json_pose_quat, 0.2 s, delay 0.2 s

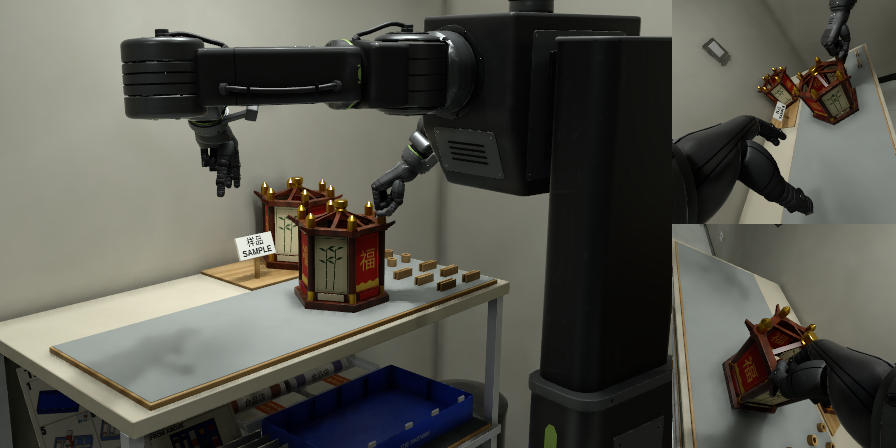R 457 -79 180, 0 0 -100, 71 71 0, 0, tips 29 54 85, 18 36 54, 5 34 55, -8 32 50, -19 32 46. L 452 275 284, 0 0 -100, -76 65 0, 77, tips 12 5 104, 20 -84 106, 5 -84 106, -8 -34 56, -18 -33 50. Base. Camera -704 883 507, 79 -57 -22, -58 -81 0
{"right": {"position": [0.457, -0.079, 0.180], "rotation": [0.000, 0.383, 0.924, 0.001], "gripper": 0.000, "thumb": [0.029, 0.054, 0.085], "index": [0.018, 0.036, 0.054], "middle": [0.005, 0.034, 0.055], "ring": [-0.008, 0.032, 0.050], "little": [-0.019, 0.032, 0.046]}, "left": {"position": [0.452, 0.275, 0.284], "rotation": [0.002, 0.417, -0.909, 0.001], "gripper": 0.077, "thumb": [0.012, 0.005, 0.104], "index": [0.020, -0.084, 0.106], "middle": [0.005, -0.084, 0.106], "ring": [-0.008, -0.034, 0.056], "little": [-0.018, -0.033, 0.050]}, "base": [0.000, 0.000, 0.000]}

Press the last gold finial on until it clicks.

{"right": {"position": [0.464, -0.099, 0.244], "rotation": [0.000, 0.375, 0.927, 0.000], "thumb": [0.029, 0.055, 0.085], "index": [0.018, 0.036, 0.053], "middle": [0.005, 0.034, 0.054], "ring": [-0.009, 0.032, 0.050], "little": [-0.018, 0.031, 0.046]}, "left": {"position": [0.451, 0.275, 0.285], "gripper": 0.081, "thumb": [0.013, 0.011, 0.103], "index": [0.020, -0.089, 0.105], "middle": [0.005, -0.090, 0.106], "little": [-0.017, -0.033, 0.050]}}
